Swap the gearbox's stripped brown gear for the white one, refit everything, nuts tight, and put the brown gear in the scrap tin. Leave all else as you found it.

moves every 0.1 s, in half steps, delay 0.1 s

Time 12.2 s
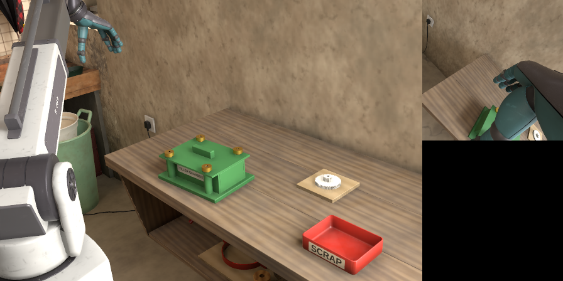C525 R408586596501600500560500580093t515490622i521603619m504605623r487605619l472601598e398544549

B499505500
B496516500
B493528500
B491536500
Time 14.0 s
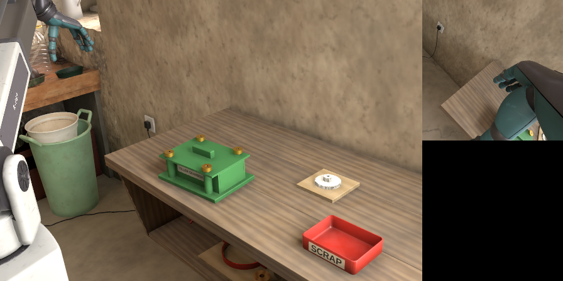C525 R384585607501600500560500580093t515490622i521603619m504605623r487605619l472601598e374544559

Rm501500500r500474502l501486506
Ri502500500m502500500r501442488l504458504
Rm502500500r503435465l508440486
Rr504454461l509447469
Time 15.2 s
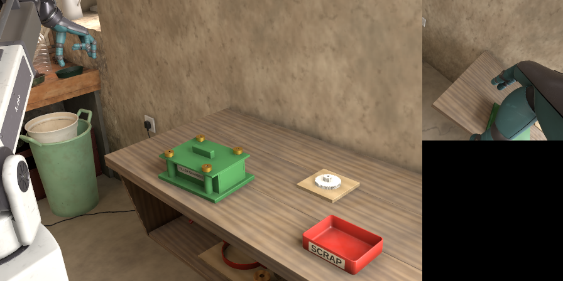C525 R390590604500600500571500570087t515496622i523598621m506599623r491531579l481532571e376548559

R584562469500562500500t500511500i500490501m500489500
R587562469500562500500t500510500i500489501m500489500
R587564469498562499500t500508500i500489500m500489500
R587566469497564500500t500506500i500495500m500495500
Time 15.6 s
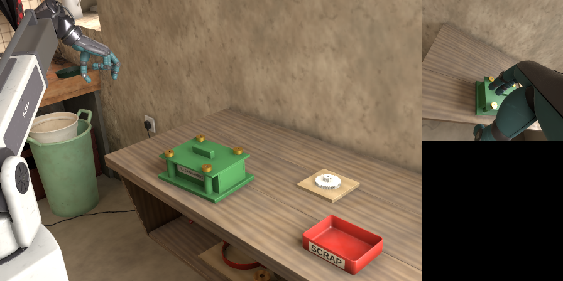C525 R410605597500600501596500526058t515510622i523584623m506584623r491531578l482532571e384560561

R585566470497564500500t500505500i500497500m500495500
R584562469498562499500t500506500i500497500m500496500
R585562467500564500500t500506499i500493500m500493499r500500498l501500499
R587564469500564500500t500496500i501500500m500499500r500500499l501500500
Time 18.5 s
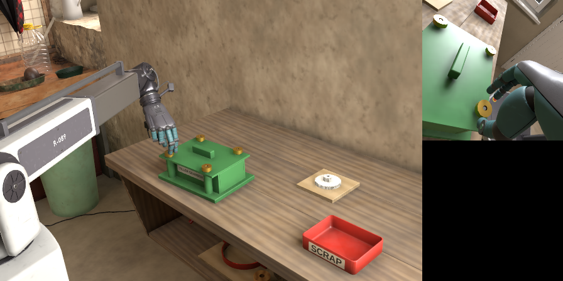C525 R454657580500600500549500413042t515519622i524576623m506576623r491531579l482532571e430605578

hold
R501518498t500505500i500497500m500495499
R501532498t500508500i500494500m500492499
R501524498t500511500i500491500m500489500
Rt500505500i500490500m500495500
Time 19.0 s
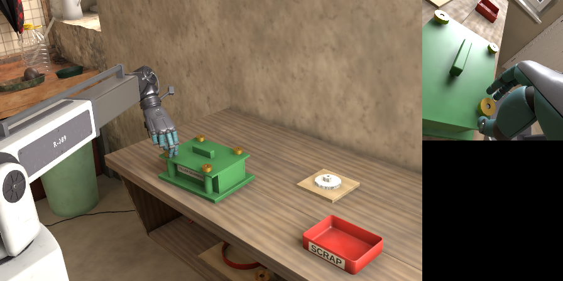C525 R453660580500600500549500413035t515522622i524574623m506572623r491531579l482532571e430608578

Rt500504500i500496500m500496500
Rt500500499i500498500m500499499
Rt501506498m500496499r500500498l501500499
R503500500499496502500t501512496i499496499m500493498r500499496l502500497
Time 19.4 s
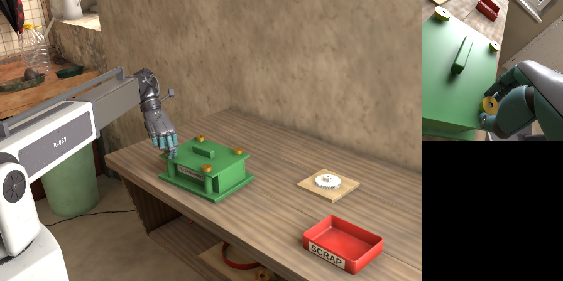C525 R453661580500600500549500413025t515527622i524567623m506567623r491531579l482532571e430609578

R503500500500482500500t501516495i499494498m500491497l502499496
R503498500500464500500r500499496l502499496
R501498498500436500500i499494499r500499496l502499496
R501498498500412500500r500499496l501499496
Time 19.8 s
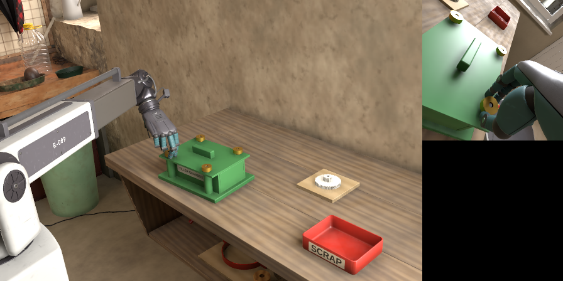C525 R453661580500600500561500421022t516529621i524566622m506566623r492530575l483531567e428609576

R501498498501402498500r500499496l501499496
R501498498501400498500r500499496l501499496
R501498498501398498500r500499496l501500497
R501498498501406498500t499514496r500499496
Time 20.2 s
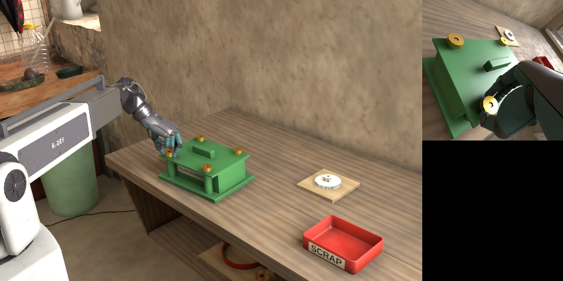C525 R453661580500600499599500489022t516529621i523566623m506566623r492529571l484529561e420609558

R501498498501444498500r500499496l500501499
R501498498503480500500
Rt499513496m500491497r500500496l500501499
hold
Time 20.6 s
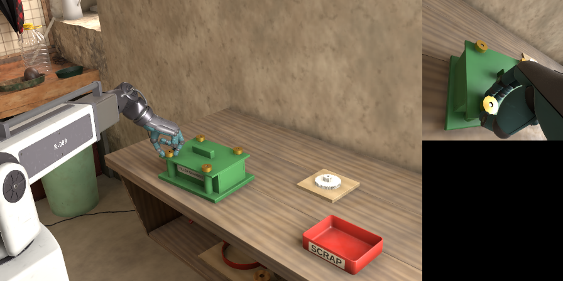C525 R453661580501600500597499524022t516529622i524566623m506566623r492528568l483530559e421609546

Rt499510497i500495499m500493498r500500498l500500499
R503498500t500503499i500498500m500498499r500500501l500500501
R502498501499500502500t500499500i500501500m500501500
R491498511
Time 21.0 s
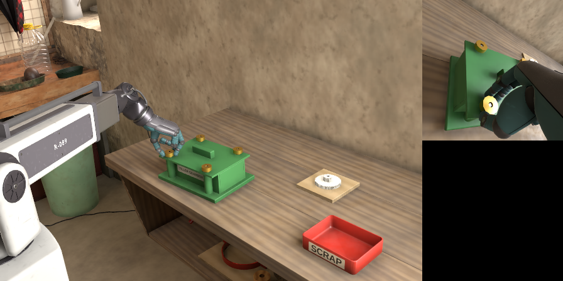C525 R453661580500600500597500524023t516528622i524566623m507567623r492528567l483530558e421609546

R479500522t500499500i500501500m500501500
R474500525i500501500m500499499
R472500521t500497500i500504500m500498498
R469502508t500495500i500505500m500497498r500500503l500500502
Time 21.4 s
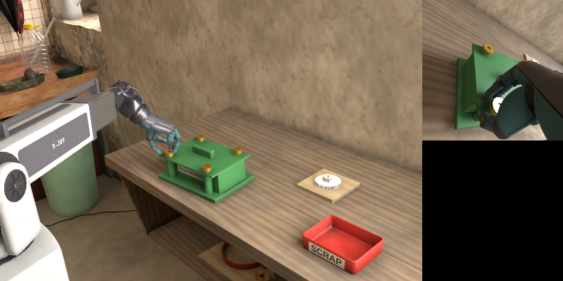C525 R450661584500600500597500524029t516528622i524567623m507575625r492528568l483531558e418608549

R465502494t499495500m499496498r500500504l499501505
R470500480i500503500m499495498r499503506l500500505
R482500469m498493498r499503507l500501507
R495500462m498494498l500501507
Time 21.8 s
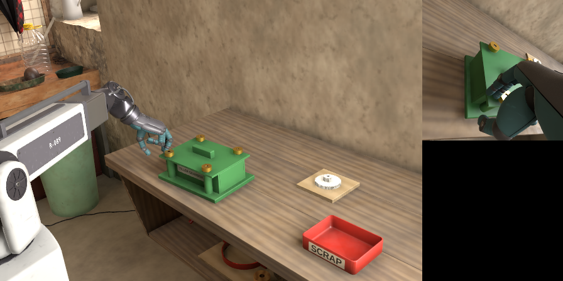C525 R442661583500600500597500525036t515523622i524573623m508574623r492529573l482531563e412608549

R508500462r500501503
R513502466r500500502
R516502469m500503501r500500501l500501502
R522500474m500503501l500501502
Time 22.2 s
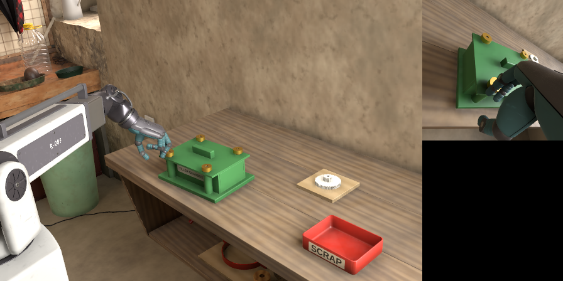C525 R443661576500600500597500525033t515522622i524571623m506570621r491531577l482532569e412608542

R531500479i500504500m500503501
R536500491
R535502506i500508501
R527502520i501510501
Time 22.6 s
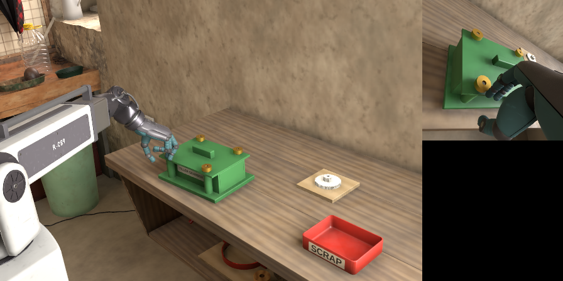C525 R449661572500600500597500525033t515522622i523567622m506573622r491531579l482532570e416608538

R520500530i501510501
R507500535
R497500534
R494500532i500497500
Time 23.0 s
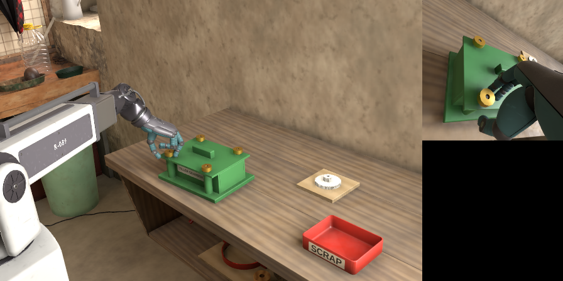C525 R452661578500600500597500524038t515522622i524578623m506573622r491531579l482532570e420608543

R493500530i500495500
R485500530m501498500
R478502523
R469502508m501494500
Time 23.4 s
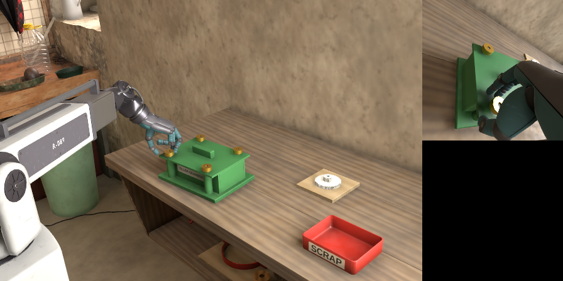C525 R449661584500600500597500524039t515522622i524574623m506578623r491531579l482532570e418608549

R465500494m501493499
R470500480m500491499
R480500470m499491498
R494500464m498492499
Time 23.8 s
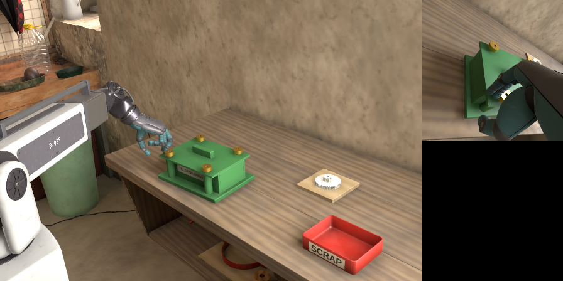C525 R442661583500600500597500525036t515522622i524573623m509573623r491531579l482532570e412608549

R508502462m498497499
R516502466m498501500
R515500470m499503500
R523500473m500505501
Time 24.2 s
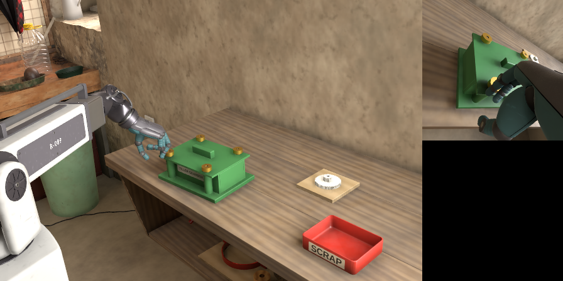C525 R443661576500600500597500525032t515522622i524570623m506568622r491531579l482532570e412608542

R531500479i500504500
R535500493i500506500
R535502506i500508500
R529502519i501510501m500501500
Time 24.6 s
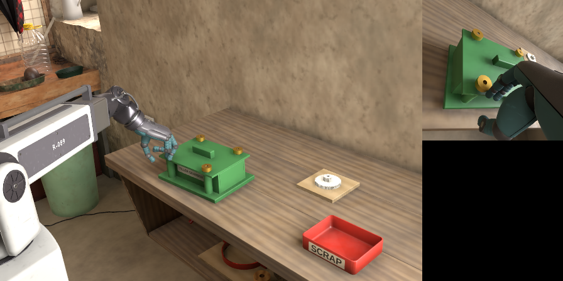C525 R449661572500600500597500524032t515522622i523567622m506572623r491531579l482532570e416608538

R520500530i502510501
R516498537
R516498537
R510498522i500498500
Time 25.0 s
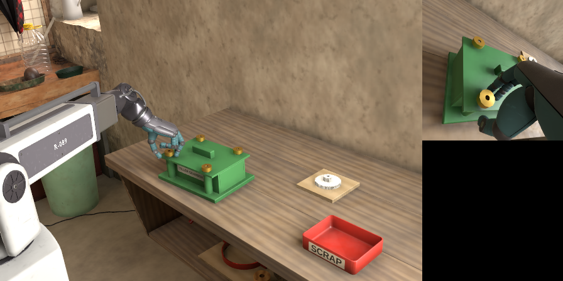C525 R453661578500600500597500524038t515522622i524578623m506573623r491531579l482532570e420608543

Ri499496500
Ri499496500
R503500500i500497500
hold
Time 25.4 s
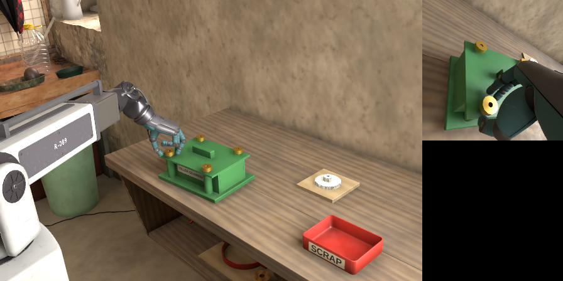C525 R454661580500600500597500524036t515522622i524574623m506573623r491531579l482532570e421608546

Ri500499500
hold
R503502500
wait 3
Rt500503500i500496500m500497500
R503500500500498500500t500504500i500495500m500495500
Rt500504500i500495500
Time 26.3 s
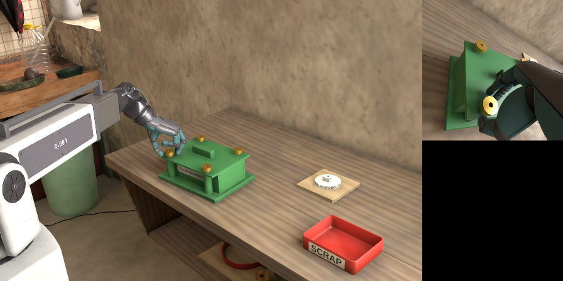C525 R454661580500600500597500524035t515523622i524572623m506573623r491531579l482532570e421608546

R500500500500498500500t500504500i500494500m500495500
R500500500500494500500t500504500m500495500
R503500500500490500500t500504500i500498500
R503500500500474500500t500501500i500497500m500499500
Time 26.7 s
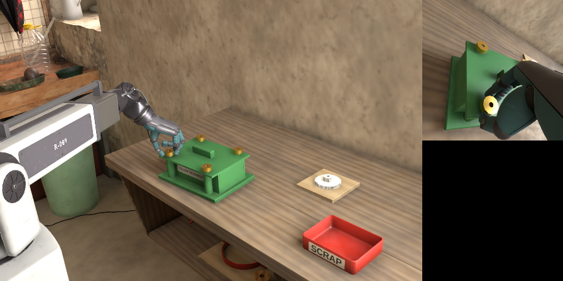C525 R453661580500600500596500526026t515527622i524567623m506568623r491531579l482532570e421608545

R501500498500452500500t500506498i499495499m500498499r500500498l501500500
R501500498502424501500t500512496i499492499m500495498r500499496l501499496
R503500500502402501500t500515495i499491498m500493497
R504498498500394500500r500499496l501499496
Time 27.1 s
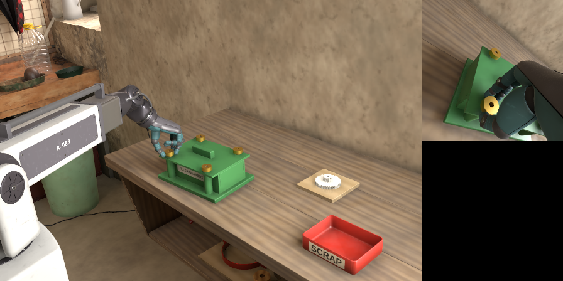C525 R453661580500600499580500559022t516528622i524565623m506566623r491531578l482532569e426608538

R504498498500396500500t500514495i499490498m500492497r500499496l501499496
R504498498502394501500r500499496l501500496
R504498498502390501500r500499496l501500496
R504498501502390501500t499514496r500499496l501500496
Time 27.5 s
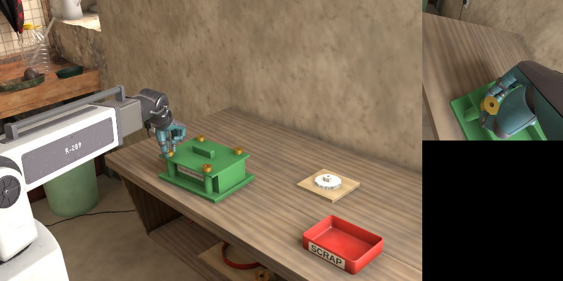C525 R453661580500600499514501599021t516529621i524565623m507566623r491530573l483531563e442608531

R504498501502390501500r500499496l501500496
R503498500500390503500r500499496
R503498500499390502500t500515495i498492498r500499496l500500498
R504498501499390502500r500500496
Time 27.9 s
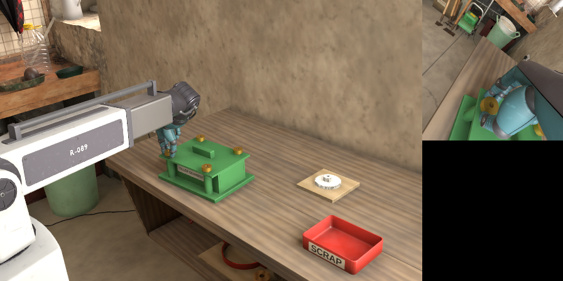C525 R453661580501600500436501577021t516529622i524564623m507566623r492529569l484531558e460608540

R504498501499390502500
R504498501499388502500
R502498501497394500500r500500497
R502496501497432500500
